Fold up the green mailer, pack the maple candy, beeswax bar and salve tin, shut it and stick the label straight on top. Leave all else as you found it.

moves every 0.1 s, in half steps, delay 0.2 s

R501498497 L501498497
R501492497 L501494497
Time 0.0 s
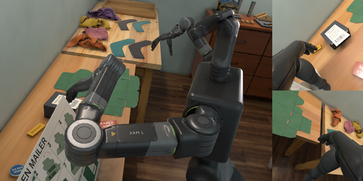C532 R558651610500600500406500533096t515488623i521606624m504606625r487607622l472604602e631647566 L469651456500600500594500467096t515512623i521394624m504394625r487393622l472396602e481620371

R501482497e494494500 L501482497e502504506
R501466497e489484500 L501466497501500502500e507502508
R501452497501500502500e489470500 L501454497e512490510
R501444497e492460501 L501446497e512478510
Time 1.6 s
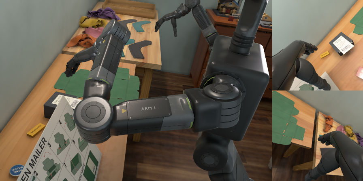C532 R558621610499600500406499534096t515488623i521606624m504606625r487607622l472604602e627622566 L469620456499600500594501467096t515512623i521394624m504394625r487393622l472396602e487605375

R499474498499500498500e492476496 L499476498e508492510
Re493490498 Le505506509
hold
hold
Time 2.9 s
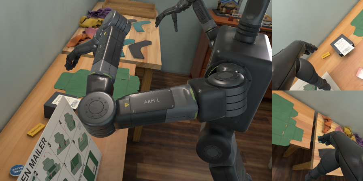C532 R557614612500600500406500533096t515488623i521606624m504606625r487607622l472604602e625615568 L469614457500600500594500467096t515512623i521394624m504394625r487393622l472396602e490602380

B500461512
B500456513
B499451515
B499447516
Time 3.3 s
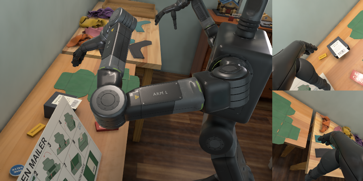C532 R558615624500600499405500530096t515488623i521606624m504606625r487607622l472604602e626615581 L474614467500600500595500470096t515512623i521394624m504394625r487393622l472396602e496602389

L502498499 B499444517
B499441517
B499439518
B500437519
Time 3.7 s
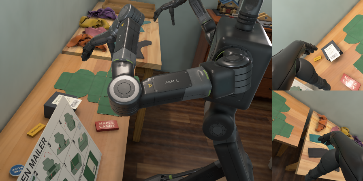C532 R557615640500600499404500527096t515488623i521606624m504606625r487607622l472604602e627615603 L479614480500600500596500474096t515512623i521394624m504394625r487393622l472396602e506602405

B500437519
B499438519
B499438519
B499440518
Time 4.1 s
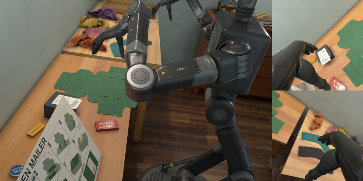C532 R554615665500600499402500521096t515488623i521606624m504606625r487607622l472604602e627615629 L486614501500600500598500479096t515512623i521394624m504394625r487393622l472396602e517602425

B499442517
B499446517
B500449516
B500454514
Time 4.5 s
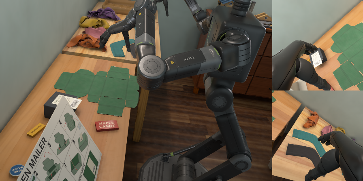C532 R551615686500600499401500516096t515488623i521606624m504606625r487607622l472604602e626615654 L492614518500600500599500485096t515512623i521394624m504394625r487393622l472396602e526602445

B499460512
B499465511
B499472509
B500478506
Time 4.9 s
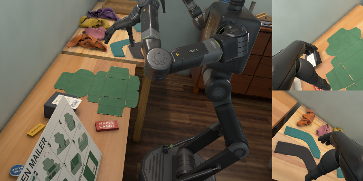C532 R547615703500600499401500512096t515488623i521606624m504606625r487607622l472604602e623615674 L495614533500600499599500489096t515512623i521394624m504394625r487393622l472396602e533602460

B500485504
B500491503
hold
hold
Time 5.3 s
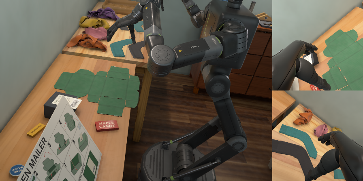C532 R546615711500600499400500510096t515488623i521606624m504606625r487607622l472604602e622615684 L497614540500600500600500491096t515512623i521394624m504394625r487393622l472396602e536602468

hold
hold
hold
R482518468t500502501i500498501m500498500r500498500l500499501 L492534484499500498500t500498501i500502501m500502500r500502500l500501501e511496472
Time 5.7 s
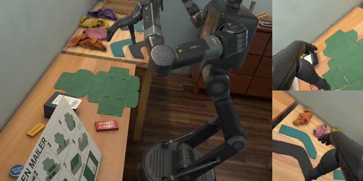C532 R545614711500600500400500509096t515488623i521606624m504606625r487607622l472604602e622615684 L497614540500600500600500491096t515512623i521394624m504394625r487393622l472396602e536602469

R463534435499500498500t500507501i500493501m500492500r500492500l500495503 L480568465500498496500t500493501i500507501m500508500r500508500l500505503e523510453
R453546413500498496500t500511501i500489501m500488500r500488500l500492504 L475590450500498494500t500489501i500511501m500512500r500512500l500508504e532526448
R453542413t500512501i500487500m500488500r500488500l501492504 L475590452500498494500t500488500i500513500m500512500r500512500l500508504
R454544417499498498500t500512500i500489500m500488500r500488500l501492504 L476590453500498496500t500488500i500511500m500512500r500512500l501508504
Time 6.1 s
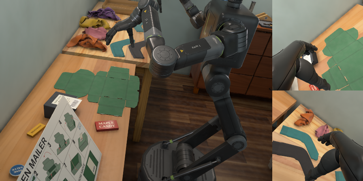C532 R542619706501600499400501509096t515490624i521603625m504604625r488604622l472603603e621617683 L495620537501600499600499491096t515509624i521397625m504396625r488396622l472397603e538603464

R455546419499500498500t500512500i500488500m500488500r500488500l500493503 L476590458500498496500t500488500i500512500m500512500r500512500l501507503
R455548419499500498500t500511500i500495500m500489500r500490500l500491502 L476588458500498496500t500495500i500502500m500501500r500507500l501508502e532542477
R454546417499498498500t500505500i500495500m500495500r500495500l500492501 L476586458500498496500t500484500i500508500m500503500r500506500l500508501e530538482
R451546416499498498500t500499500i500499500m500500499r500497500l500494500 L476590453500498496500t500496500i500503500m500504500l500503500e530532482
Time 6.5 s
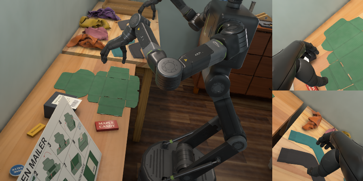C532 R533627691503600500400503508071t515504625i521589625m504590625r488590622l473594608e619621682 L491637529505600499600495492071t515496624i521411625m504410625r488410622l472406607e544610457

R452544418499498498500t500505500i500495500m500499500r500499500 L476588453500498496500t500491500i500506500m500505500l499503500e526524484
R454544417499500498500t500501500i500498500 L477588455500498496500t501481497i500512499m500509499e522522490
R454546417499500498500t500504500i500498500 L477588455500498496500t500503500i500501500m500502500
R454544417499498498500t500499500 L477590455499498496500i500497500
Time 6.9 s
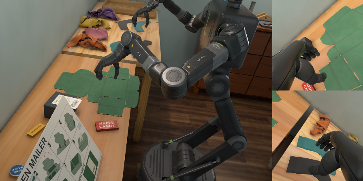C532 R524636675505600500400505508059t515510625i521583625m504583625r488582622l472584609e612624679 L486655521509600499599491494053t515485624i521418626m504416625r488417622l473415609e550617454

R454546417499498498500 L478584459499498496500
R454546417t500499500 L488554473
R454546417499500498500 L495518487502498499500
R457544418499498498500 L501498497
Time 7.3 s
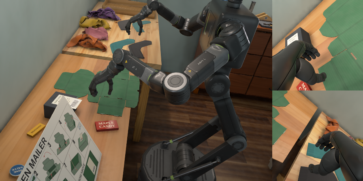C532 R513647656508600499401508507054t515513625i521581625m504582625r488582622l472584609e602630673 L480675511513599499599487495052t515486624i521419625m504419625r488418622l472416609e553621453

R457546418501498497500
R455546419501498497500
R453546419
R454546417499500498500
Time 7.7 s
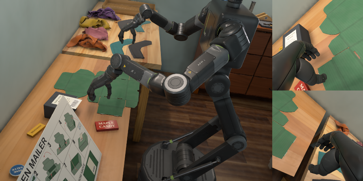C532 R504657639510600499401510506054t515512625i521581625m504581625r488582622l472584609e591637663 L480678510514599500599486496054t515488624i521419625m504419625r488418622l472416609e554622453

R454546417499500498500
R455544419499498498500
R455546419499498498500
R455546419
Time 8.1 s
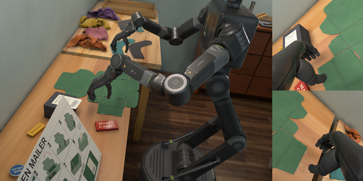C532 R494667623512599499401512505054t515512625i521581625m504581625r488582622l472584609e581641651 L480678510514599500599486496054t515488624i521419625m504419625r488418622l472416609e554622453

R459542424499500498500
R475526452
R491508482
R500498500501500502500
